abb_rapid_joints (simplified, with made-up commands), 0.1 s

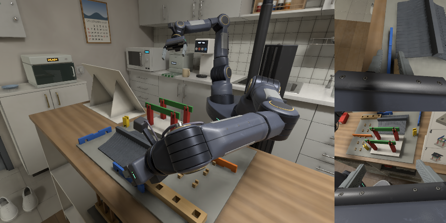R joints -33 -4 -25 105 25 59 123, 411 -108 1202, 29 70 -66, 83 -53 -19, 110. L joints 56 74 87 35 130 -81 -76, 637 478 948, 48 -58 -66, -77 -63 0, 32. Torso joints 526. Base. Camera 610 846 1269, -16 -91 -38, -99 17 1
T_ROB_R: MoveAbsJ [-32.8,-3.9,-24.5,104.8,24.8,59.0,122.9], v10, fine, tool0;
T_ROB_R: g_MoveTo 110.0;
T_ROB_L: MoveAbsJ [55.8,73.9,87.5,34.5,129.8,-80.7,-76.0], v10, fine, tool0;
T_ROB_L: g_MoveTo 31.9;
Set_torso [526.4];
Set_base [0.0,0.0,0.0];

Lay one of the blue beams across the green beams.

T_ROB_L: MoveAbsJ [55.0,76.0,86.9,34.8,129.1,-78.4,-76.3], v200, fine, tool0;
Set_base [0.0,0.1,0.0];
